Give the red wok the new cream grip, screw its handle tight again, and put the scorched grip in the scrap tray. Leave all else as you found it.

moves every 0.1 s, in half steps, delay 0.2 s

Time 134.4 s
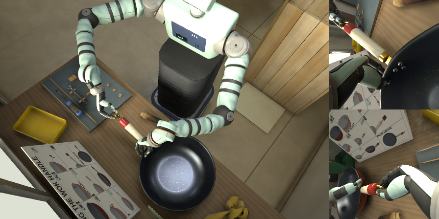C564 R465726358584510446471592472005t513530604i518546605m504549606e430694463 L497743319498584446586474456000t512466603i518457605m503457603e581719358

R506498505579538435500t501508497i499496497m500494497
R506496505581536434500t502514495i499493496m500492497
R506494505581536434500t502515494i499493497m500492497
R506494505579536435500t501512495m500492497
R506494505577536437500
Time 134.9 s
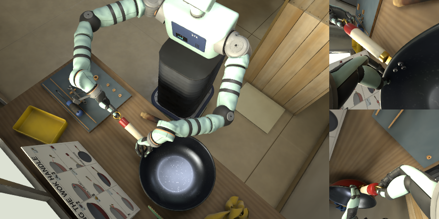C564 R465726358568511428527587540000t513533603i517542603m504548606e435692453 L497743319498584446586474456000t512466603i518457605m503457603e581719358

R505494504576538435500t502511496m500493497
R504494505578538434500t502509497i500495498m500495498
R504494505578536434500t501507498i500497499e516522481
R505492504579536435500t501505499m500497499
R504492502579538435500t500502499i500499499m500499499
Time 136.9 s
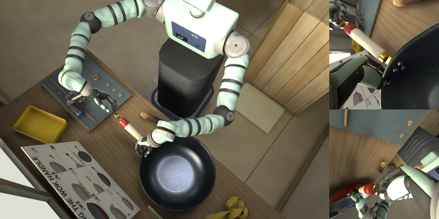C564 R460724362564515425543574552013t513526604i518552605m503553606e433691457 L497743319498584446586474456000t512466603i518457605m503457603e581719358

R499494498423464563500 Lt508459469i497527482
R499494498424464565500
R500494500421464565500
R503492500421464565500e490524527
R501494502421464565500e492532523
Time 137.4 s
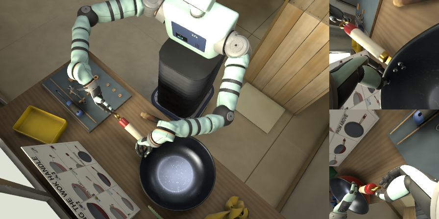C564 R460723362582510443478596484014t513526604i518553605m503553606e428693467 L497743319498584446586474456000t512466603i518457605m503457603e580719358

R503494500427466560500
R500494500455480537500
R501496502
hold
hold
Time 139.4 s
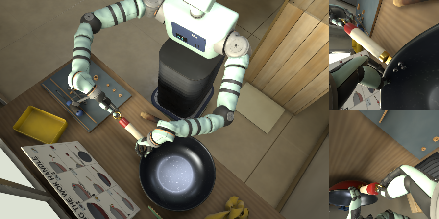C564 R465726358565514426539578549000t513535603i517541603m504547605e435693452 L497743319498584446586474456000t513466603i518457605m503457603e580719358

R505492504579536435500
R504494505578536434500t501509496i500496498m500495498
R505494504578538434500t501505498i500498499m500497499
R505492504579538435500t500502500i500499500m500499500
R504492505573534440500t500499500i500500499m500501500
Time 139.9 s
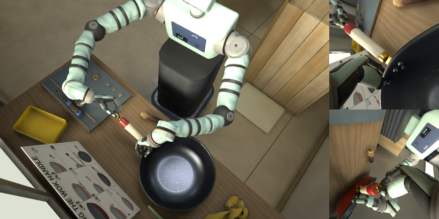C564 R466726358553537424583492555000t513535603i517542603m504546605e439698448 L497743319498584446586474456000t513466603i518457605m503457603e581719358

R502494503i500501500m500502500
R502496503499500498500t501500500i500502500m500502500
R496494508479492516500t501499499i500503500m500502499
R491492514472488523500t501497500i500504500m500503500
R484490522462482533500m500503500
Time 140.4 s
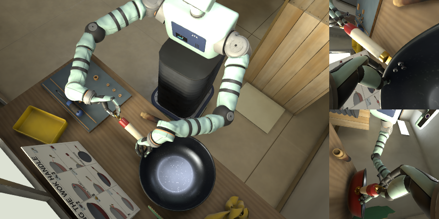C564 R466726358554548431582451530001t512532604i517543604m504548605e437701450 L497743319498584446586474456000t513466603i518457605m503457603e580719358

R478488524450476543500t500498500
R482490519437470553500t500500499
R491494512426466561500t500499500i500503501m500501500e499472498
R496498505422464566500t500498501i501504501m500501500
R500498503422464566500t500497501i501505501
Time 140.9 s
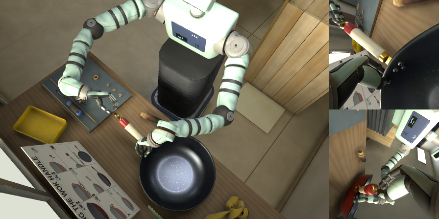C564 R460724362554533423580506559007t513529603i517547604m504551605e436695452 L497743319498584446586474456000t513466603i518457605m503457603e581719358

R500500503422464566500m499501500
R500498500422462566500t500498501i500502501
R499496498422464566500
R499496498421464565500
R500496500421464565500
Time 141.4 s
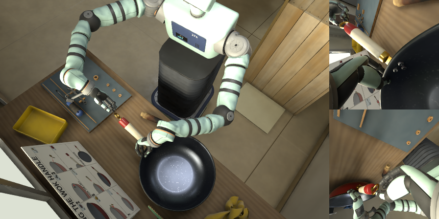C564 R460724362568512428529586541014t513526604i518553605m503553605e432691459 L497743319498584446586474456000t513466603i518457605m503457603e580719358

R500494500423464563500
R500492500424464565500
R500492500421464565500e490522527
R503494500421464565500
R503494500427468560500
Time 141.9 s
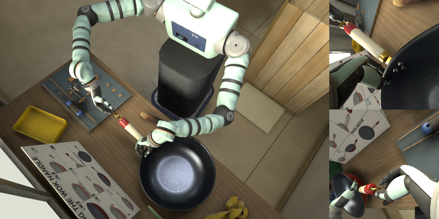C564 R460723362584512448468589468015t513525605i517553605m503553605e428694469 L497743319498584446586474456000t513466603i518457605m503457603e580719358

R501494502455480537500
hold
R503496500497500500500
hold
R502498503
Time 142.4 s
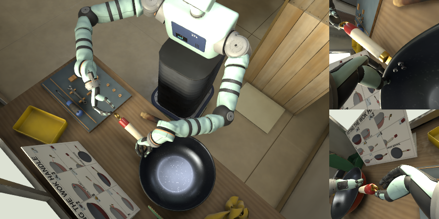C564 R460723362588522458453552428015t513525605i517553605m503553605e427700472 L497743319498584446586474456000t513466603i518457605m503457603e580719358

R504498502
R515502494503502498500
R526508485506502495500t500504500i500497500m500497500
R527508482t500506500i500495500m500495500
R524506485508504494500t500506500i500494500
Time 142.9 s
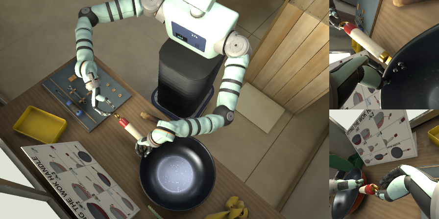C564 R462724361588521457453553430014t513525605i517553605m503553605e428700470 L497743319498584446586474456000t513466603i518457605m503457603e580719358

R515504494534516472500t500506500i500494500m500495500
R506502501563530447500t500506500i500494500m500495500
R504500505577536437500t500506500i500495500m500499500
R505498504581538434500t501507497i500496498m501497498
R505498504582538433500t502512495i500494497m501495497
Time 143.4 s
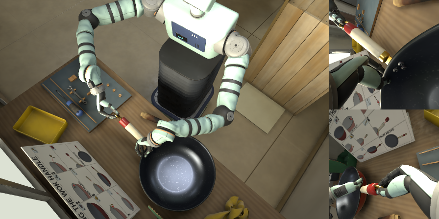C564 R465726358585512449464584460002t512532605i517545606m503548606e430695464 L497743319498584446586474456000t513466603i518457605m503457603e581719358

R506498505582538433500t502516492i499492495m501493496
R506498505581536434500
R505498506581536434500t502515494m500492497
R505496506581538434500i500493497m500493498
R505494506579538433500m500494498e522510463
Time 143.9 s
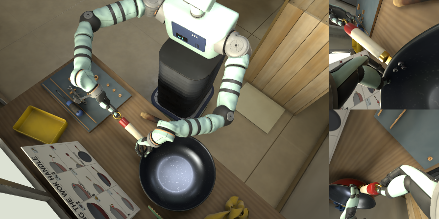C564 R466726358569511428525589538000t512535604i517541604m504547605e434693454 L497743319498584446586474456000t513466603i518457605m503457603e580719358

R505494504579538433500m500496498
R505494504579538433500
R505494504578538434500
R505494504578538434500t502511496i500494497m500496498
R505492504579538433500t501504499i500498499m500499499
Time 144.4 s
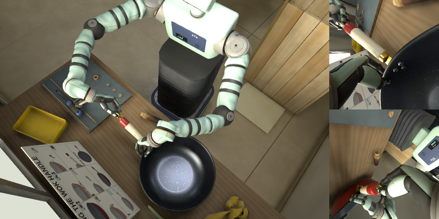C564 R466726358554532423579511560000t512535604i517542604m504546605e438697448 L497743319498584446586474456000t513466603i518457605m503457603e580719358

R504494502573536440500t500499500i500501500m500501500
R502496503537518469500t500499500i500502500m500501500
R501496504498500501500t500499499i500502500m500501500
R496494508479492516500t500498500i500503500m500502500
R490492513472488523500t500494500i500507501m500505500
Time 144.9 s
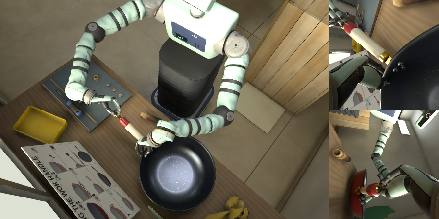C564 R466726359554549432581449527000t512533604i518543604m504548605e437701450 L497743319498584446586474456000t513466603i518457605m503457603e581719358

R483490520461482532500t501493500i500509500
R480488523450476540500i500508500
R483490518437470553500e500472497
R490494513427466563500i500501501
R496498508424464565500
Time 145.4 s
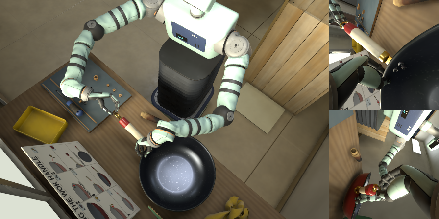C564 R461724362553538424584489553014t513526604i518553605m503553605e436696451 L497743319498584446586474456000t513466603i518457605m503457603e581719358

R500498503422462566500
R500498500422464566500t500500501
R500498500422464566500
R497498500422464566500
R497496500421464565500
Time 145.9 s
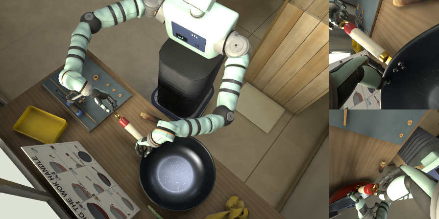C564 R460724362564515425543574551015t513525604i518553605m503553605e432691458 L497743319498584446586474456000t513466603i518457605m503457603e580719358

R500494500421462565500
R500496500422464566500e488508527
R502494499423464563500
R502494499423464563500
R500492500421464565500
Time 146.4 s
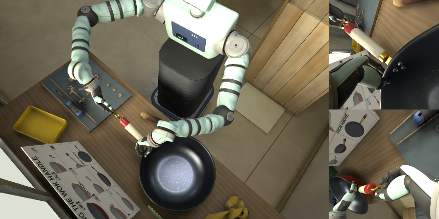C564 R460724362582510443477596484015t513525605i518553605m503553605e428693467 L497743319498584446586474456000t513466603i518457605m503457603e580719358

R501492502427466560500
R501494502455480537500
hold
R504498502497500500500
hold
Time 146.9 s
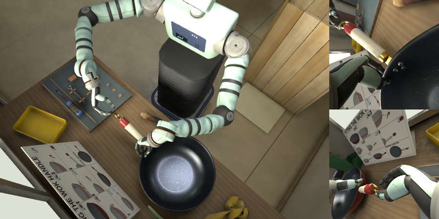C564 R460723362588522458453552429015t513525605i518553605m503553605e427700472 L497743319498584446586474456000t513466603i518457605m503457603e580719358

hold
R514502492510504493500
R525506484518508487500t500504500i500497500m500498500
R528508481513508490500t500506500i500495500m500496500
R524508485510506493500t500506500i500494500
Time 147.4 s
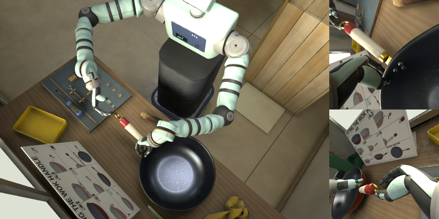C564 R462724361588520457454557432015t513525605i518553605m503553605e428700470 L497743319498584446586474456000t513466603i518457605m503457603e580719358

R515504494534516472500t500506500i500494500m500495501
R506500501563530447500t500506500i500494500m500495500
R502498503575536436500t500506500i500494500m500499500
R505498504578536434500t501507497i500496498m500497498
R506498505579536435500t502512495i499494497m500495497e519480458
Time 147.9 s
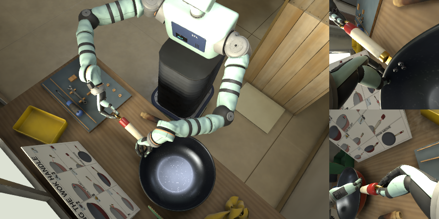C564 R465726358584512447466588466003t512532605i518545606m503549607e430695463 L497743319498584446586474456000t513466603i518457605m503457603e580719358

R506498505579536435500t502516492i499493495m500493496
R505496506579538435500
R505496506579538435500t502514494i499492497m501492497
R505496506576536435500
R504496505576536435500
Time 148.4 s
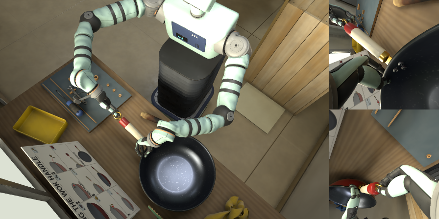C564 R466726358567512427528587540000t512536603i517542604m503549605e434692454 L497743319498584446586474456000t513466603i518457605m503457603e580719358

R504494505576536435500t502514494
R505494504576538435500m500495497
R505492504578538434500m499496498
R505492504578538434500t502511496i500494497
R505492504576538435500t501504499i500498499m500499500e501522502
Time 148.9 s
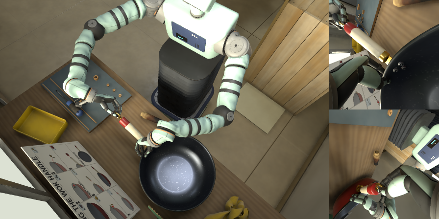C564 R466726358553536423582500557000t511536603i516542605m504546605e438698448 L497743319498584446586474456000t513466603i518457605m503457603e581719358

R504492502568534441500t500499500i500501500m501501500e496516508
Ri500502500m501502500
R501496504500500500500t501499499i500502500m500503500
R497494510479490516500t501499499i500503500m500503500
R491492514472486523500t501494500i500508501m500506501
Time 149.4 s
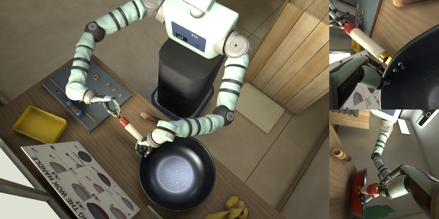C564 R466726358553549431582450527000t511533604i516544604m504548604e437701450 L497743319498584446586474456000t513466603i518457605m503457603e581719358

R483488520462482533500t501493501m500504501
R480488523450478543500t501492501i501507501
R484492519437470553500t501496501i501504500m499501500
R490496513429464561500t500499500i501502500
R495498506424464565500t500501500
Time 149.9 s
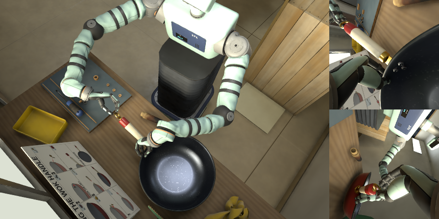C564 R462724362552538424584489552014t512525604i517552606m504553605e435697452 L497743319498584446586474456000t512466603i518457605m503457603e581719358

R498498501422464566500
R500496500421462567500
R500498500422462566500e490484520
R500498500422464566500
R500496500422464566500
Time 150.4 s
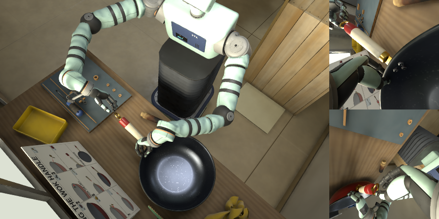C564 R460724362564515425543575551015t512526604i517553605m503553605e432692458 L497743319498584446586474456000t512466603i518457605m503457603e580719358

R500494500424464565500
R499494498424464565500
R500494500421464565500
R500494500421464565500
R500494500421464565500
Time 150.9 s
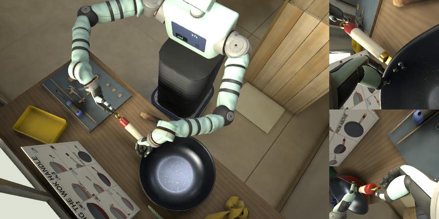C564 R460723362581510443477596484015t512526604i517553605m503553605e428694467 L497743319498584446586474456000t512466603i518457605m503457603e580719358

R503494500427466560500
R504494502455480537500
hold
hold
hold
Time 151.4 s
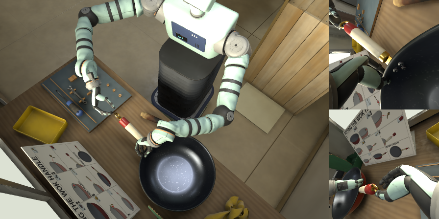C564 R460723362588522457452552429015t512526604i517553605m503553605e427701473 L497743319498584446586474456000t512466603i518457605m503457603e580719358

R514504492510504493500
R525510484516508488500t500503500i500497500m500497500
R528508481511506492500t500505500i500495500m500495500
R524506485510504493500i500495500
R514506492534516472500t500505500i500494500m500495500e508482471
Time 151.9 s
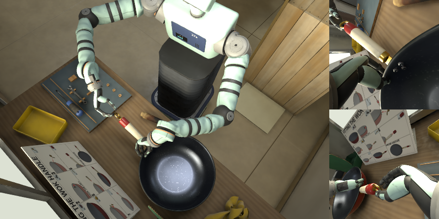C564 R464725360587520456453559434012t513527604i517552605m503552605e428700469 L497743319498584446586474456000t512466603i518457605m503457603e580719358

R506500501563530447500t500505500i500494500m500495500e509468468
R504498505575536436500i500494500m500499500
R506498505578538434500t501503499i500498499m500497499
R505498504579536435500t501508496i500495497m500496497
R505498504579536435500t502514494i499492495m500493496
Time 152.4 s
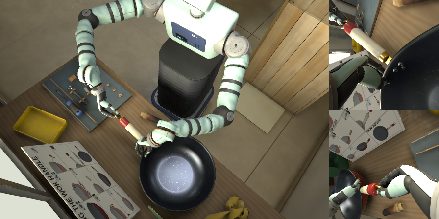C564 R466726358582509443476595481002t512532605i517544606m503549606e430694462 L497743319498584446586474456000t513466603i518457605m503457603e580719358

R506496505579538435500t502515494i499492495
R505496506578538434500m501493497
R505496506578536434500
R505494506578536434500
R505494504576538435500m500495498
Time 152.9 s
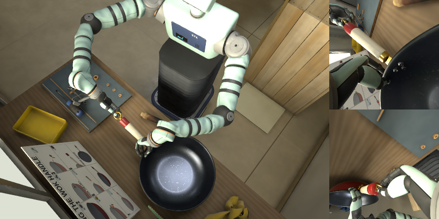C564 R466727358564515424541576550000t512534603i516541604m503547605e435694452 L497743319498584446586474456000t513466603i518457605m503457603e580719358

R505494504576538435500e518518477
R505492504576536435500
R505492504576536435500t502510496i501495498m500497499
R505494504578538434500t501503499i500498499m500499499
R504492502571536439500t500499500i500501500m500501500
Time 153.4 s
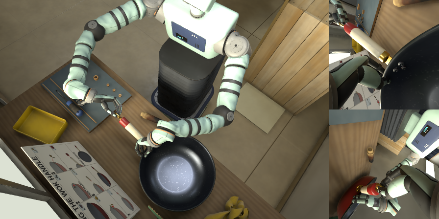C564 R466726358553538424584491554000t512535603i516542604m504546605e438699449 L497743319498584446586474456000t512466603i518457605m503457603e581719358

R502494503536518468500t500499500m500502500
R501496504498500501500t500499500i500502500m500502500
R497496510479490518500t500499500i500503500m500502500
R491492514472486523500t501495500i499506500m500504500
R484490519463482531500t501493500i500508501m500504500
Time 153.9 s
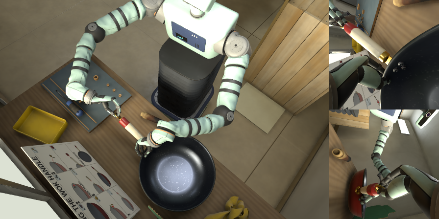C564 R466726359553548430583455532002t511532604i517544604m504549605e437701451 L497743319498584446586474456000t512466603i518457605m503457603e581719358

R480488523451478542500t501493500i501508501
R482490519437470555500t501497501i502506501
R490494513427464563500i501502501
R496498505424464565500e496474505
R500498503422464566500i500499500
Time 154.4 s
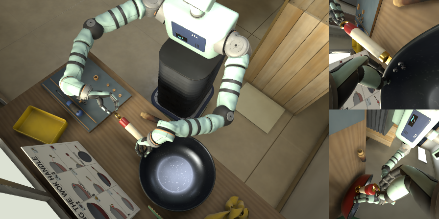C564 R461724362553534422581507558015t512525604i517554605m504552605e435696453 L497743319498584446586474456000t512466603i518457605m503457603e581719358

R498498501422462566500
R500496500422462566500
R500496500422464566500
R500496500422464566500
R499496498422464566500
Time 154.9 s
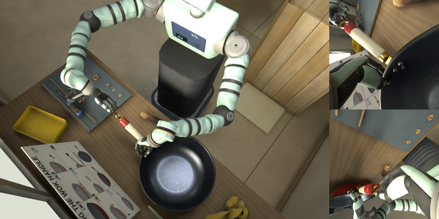C564 R460724362567512427530586541014t513526605i518553605m504552605e431692460 L497743319498584446586474456000t512466603i518457605m503457603e580719358

R499494498424464565500
R500494500424464565500
R502494499422464566500
R503492500421464565500e494532525
R503492500427466560500
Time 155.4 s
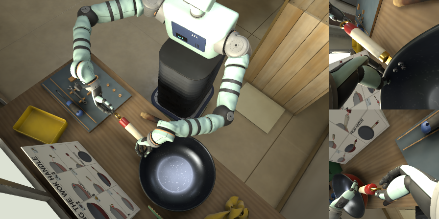C564 R460723362584512447467589468014t513526605i518553605m504552605e428696469 L497743319498584446586474456000t512466603i518457605m503457603e580719358

R501494502455478537500
hold
hold
hold
R515504494507506492500
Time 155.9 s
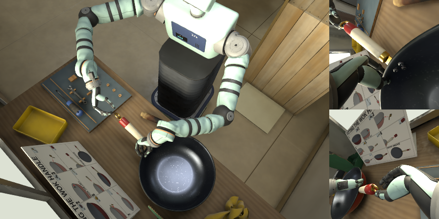C564 R460723362588522457453552429014t513526605i518553605m504552605e427701472 L497743319498584446586474456000t512466603i518457605m503457603e580719358

R528508484513508488500t500504500i500497500m500498501
R528508481511506492500t500506500i500495500m500496501
R522506483510506493500t500506500i500495500m500496500
R515504494534516472500t500506500i500494500m500494500
R506502501563530447500t500506500i500494500m500494500
